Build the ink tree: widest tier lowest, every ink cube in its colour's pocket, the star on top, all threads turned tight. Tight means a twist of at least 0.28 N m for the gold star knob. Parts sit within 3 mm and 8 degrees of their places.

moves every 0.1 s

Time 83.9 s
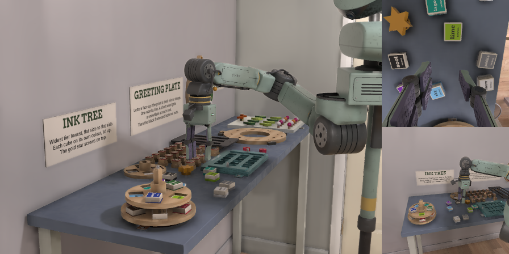C511 R507590595500600500589500454042e575546649

R516506550501493499500
R516507550500493500500e541505509
R514508544500494500500e538496504
R512509537501496500500
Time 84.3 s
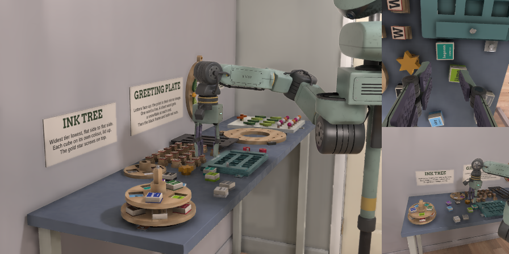C511 R513593615500600500593500463042e593546653

R507510522501498500500
R503510511
R501507503
hold
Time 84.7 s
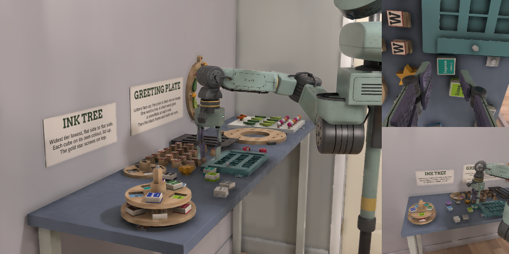C511 R515596619500600500593500464042e597549654

hold
hold
R500506499
R500514498
R500520497
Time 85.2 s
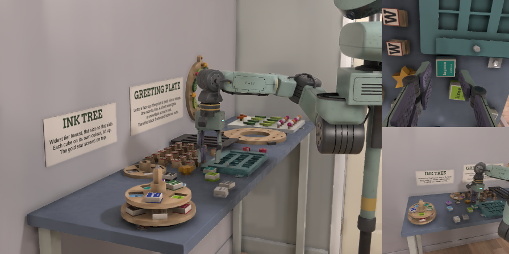C511 R515600619500600501593500464042e597550654

R499521498
R500517499
R500511500
R500505500
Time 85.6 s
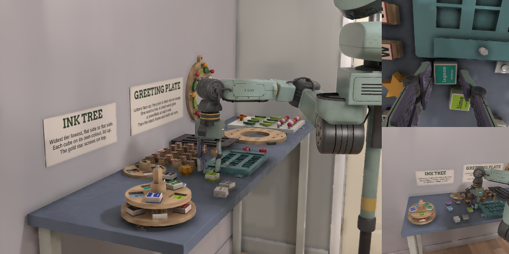C511 R514606618500600500593500464042e597553655

hold
hold
hold
R500500500500499500476
hold
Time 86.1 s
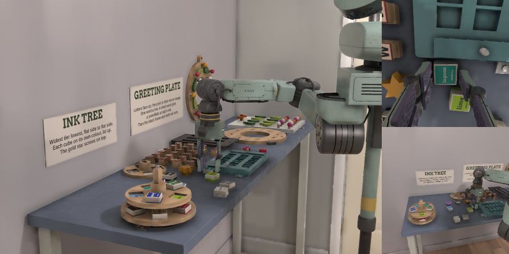C511 R514606618500600500593500464038e597553655

hold
hold
hold
hold
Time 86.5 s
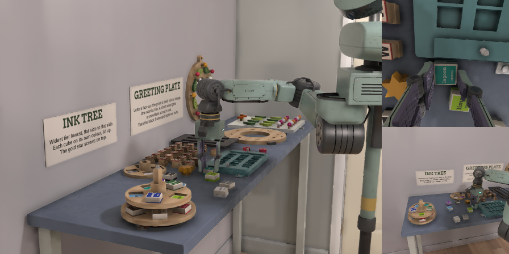C511 R514606618500600500593500465034e597553655

hold
hold
R500494500
R500484500
